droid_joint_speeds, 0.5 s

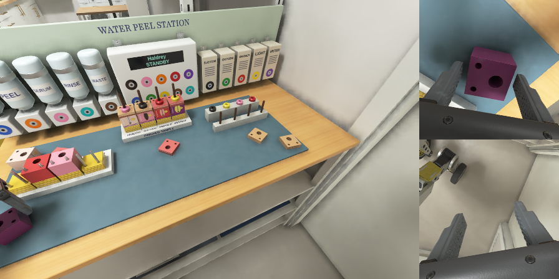R joints 128 90 -91 136 -63 115 1, 240 -330 254, 0 0 -100, 76 -65 0, 64. L joints 116 102 -126 119 80 -83 66, 289 441 45, -1 0 -100, -72 69 0, 68. Torso joints 420. Base. Head -3 45. Camera 121 -5 446, 71 -4 -71, -6 -100 0

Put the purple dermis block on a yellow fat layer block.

[0.00, 0.00, 0.00, 0.00, 0.00, 0.00, 0.00, 0.42, -0.18, -0.04, 0.08, -0.02, 0.00, 0.11, 0.01, 0.60, -0.001, 0.000, 0.000, 0.000, 0.00, 0.00]
